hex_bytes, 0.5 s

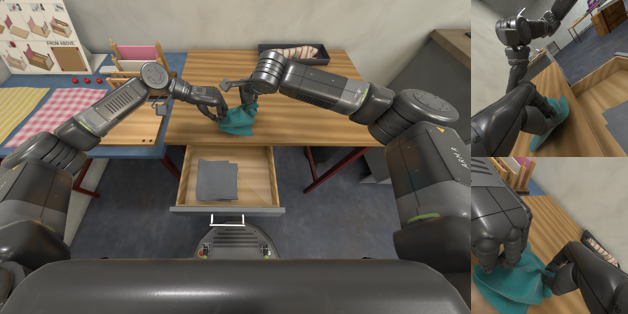R 34 418 453, -1 100 3, -26 -3 96, 1, tips 14 33 124, 17 48 125, 4 48 125, -12 47 122, -27 49 110. L -52 417 388, 35 94 2, -94 35 -3, 0, tips 14 -34 125, 22 -48 125, 4 -50 126, -13 -47 121, -28 -48 109. Base. Head 0 54. Camera 1289, 0 87 49, 100 0 0

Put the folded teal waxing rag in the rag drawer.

7F58068C8800800800FFF80080080080080080080080080080080080080080080080A84489C800800800FFF800800800800800800800800800800800800800800800800800800800800
